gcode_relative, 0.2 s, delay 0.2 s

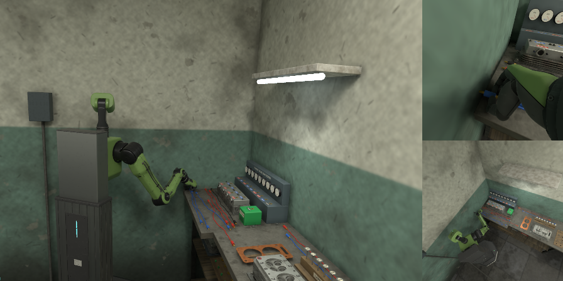R 619 -326 799, 38 23 -89, 54 -84 1, 2, tips 18 34 106, 18 57 108, 6 45 63, -10 43 55. Base. Camera -1250 -967 1513, 95 25 -16, 26 -96 5

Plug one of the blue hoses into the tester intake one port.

G91 G1 X0.0 Y0.0 Z0.0 A0.0 B0.0 C0.0 S7.6
M100 (thumb) 0.3 -2.1 0.7
M100 (index) 0.1 2.4 -0.3
